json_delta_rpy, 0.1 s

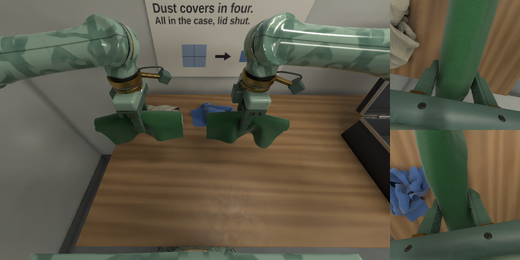R 453 -135 196, 0 1 -100, -100 0 0, 40. L 450 152 194, -1 0 -100, -100 -1 1, 49. Base. Head 0 52. Camera 163 0 517, 62 0 -78, 0 -100 0

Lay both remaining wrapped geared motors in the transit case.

{"right": {"grip": 0.31}, "left": {"rotation": {"roll": 0.0, "pitch": 0.1, "yaw": -0.2}, "grip": 0.39}}
